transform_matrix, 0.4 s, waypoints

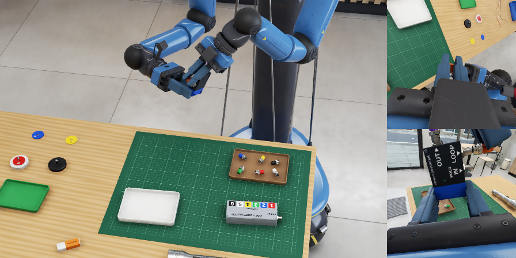R 481 -124 225, 34 93 -10, 90 -30 32, 47. L 529 -113 306, 42 -60 -68, -42 -79 44, 10. Camera 1842 379 1413, -69 -26 -68, -32 95 -3
right matrix: -0.271 0.899 0.344 0.481 0.200 -0.297 0.934 -0.124 0.942 0.322 -0.099 0.225; gripper: 0.047
left matrix: 0.806 -0.419 0.418 0.529 -0.100 -0.792 -0.602 -0.113 0.583 0.443 -0.681 0.306; gripper: 0.010

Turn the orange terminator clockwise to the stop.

right matrix: -0.271 0.899 0.343 0.481 0.200 -0.296 0.934 -0.124 0.941 0.322 -0.100 0.225; gripper: 0.037
left matrix: 0.806 -0.419 0.418 0.525 -0.101 -0.793 -0.601 -0.112 0.583 0.442 -0.681 0.306; gripper: 0.000
